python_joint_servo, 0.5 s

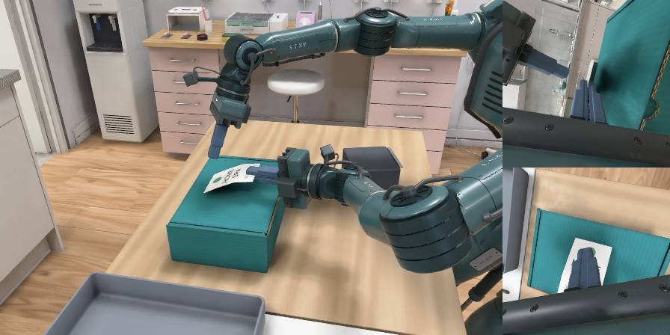R joints 94 -13 -99 27 -77 67 -165, 645 94 976, 27 27 -93, 44 -89 -13, 0. L joints 74 43 -108 113 -27 -59 22, 561 102 939, 95 -28 -13, -13 1 -99, 0. Torso joints 378. Base. Camera 373 879 1411, 21 -84 -50, -97 -22 -3
right.servo_j([1.641, -0.228, -1.733, 0.478, -1.347, 1.162, -2.884])
right.gripper.move(0.000)
left.servo_j([1.293, 0.744, -1.887, 1.967, -0.477, -1.038, 0.385])
left.gripper.move(0.000)
torso.move(0.378)
base.move(0.000, 0.000, 0.000)

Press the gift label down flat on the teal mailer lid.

right.servo_j([1.629, -0.223, -1.739, 0.491, -1.353, 1.148, -2.876])
left.servo_j([1.273, 0.733, -1.888, 1.952, -0.497, -1.043, 0.394])
